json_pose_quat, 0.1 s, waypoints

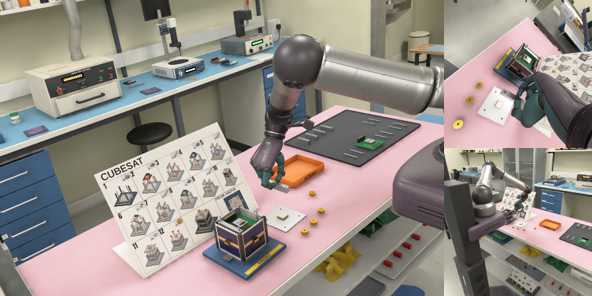R 519 109 985, 1 -16 -99, -6 98 -16, 2, tips 17 35 106, 19 57 108, 6 45 63, -10 43 56, -22 42 51. Base. Camera -223 833 1585, 73 -55 -41, -64 -75 -14
{"arm": {"position": [0.519, 0.109, 0.985], "rotation": [0.002, -0.033, 0.996, -0.082], "gripper": 0.002, "thumb": [0.017, 0.035, 0.106], "index": [0.019, 0.057, 0.108], "middle": [0.006, 0.045, 0.063], "ring": [-0.010, 0.043, 0.056], "little": [-0.022, 0.042, 0.051]}, "base": [0.000, 0.000, 0.000]}

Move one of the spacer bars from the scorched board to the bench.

{"arm": {"position": [0.520, 0.074, 0.958], "rotation": [0.002, -0.033, 0.996, -0.080], "gripper": 0.000, "thumb": [0.019, 0.044, 0.102], "index": [0.021, 0.049, 0.103], "little": [-0.021, 0.041, 0.051]}, "base": [0.000, 0.000, 0.001]}
